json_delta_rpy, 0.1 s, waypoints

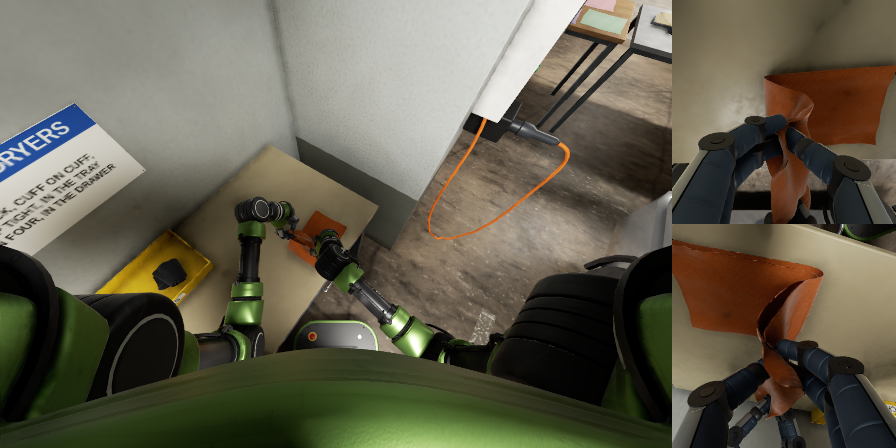R 413 73 971, 23 37 -90, -95 28 -13, 0, tips 0 -10 144, 12 2 146, -12 1 147. L 472 169 974, -5 -9 -100, 75 -66 2, 0, tips 0 4 145, 12 -6 147, -12 -6 145. Base. Head 0 63. Camera 90 4 1784, 46 0 -89, 0 -100 0

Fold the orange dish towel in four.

{"right": {"position": {"x": 4.7, "y": -2.3, "z": -1.9}, "rotation": {"roll": 0.2, "pitch": 0.1, "yaw": -0.5}, "thumb": {"thumb_x": 0.0, "thumb_y": 21.4, "thumb_z": -11.5}, "index": {"index_x": 0.0, "index_y": -16.1, "index_z": -8.8}, "middle": {"middle_x": 0.0, "middle_y": -19.6, "middle_z": -10.7}}, "left": {"position": {"x": 5.2, "y": -1.5, "z": -2.9}, "rotation": {"roll": 0.1, "pitch": 0.1, "yaw": 0.0}, "thumb": {"thumb_x": 0.0, "thumb_y": -23.1, "thumb_z": -14.0}, "index": {"index_x": 0.0, "index_y": 19.4, "index_z": -10.0}, "middle": {"middle_x": 0.0, "middle_y": 15.8, "middle_z": -8.3}}, "base": {"forward": 36.4, "left": -23.5, "turn_left": 0.0}}
